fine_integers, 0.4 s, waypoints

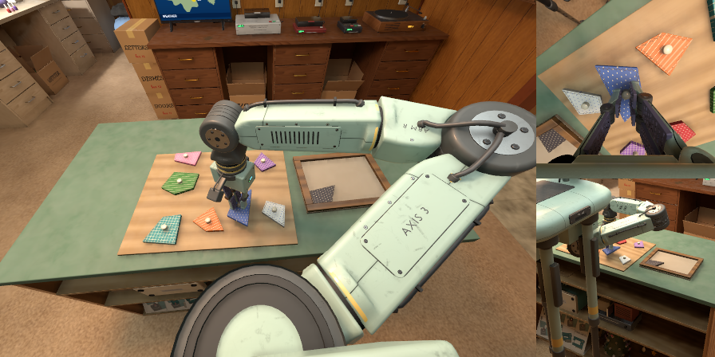R 538 44 72, 0 0 -100, 50 87 0, 13. Base. Head -5 51. Camera 232 -7 541, 63 -6 -78, -9 -100 0
53796,4388,7174,8097,30346,-4,1264,0,0,0,-880,8887

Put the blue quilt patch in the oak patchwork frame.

54854,-4350,8789,13525,28341,2,1197,1,0,0,-877,8877
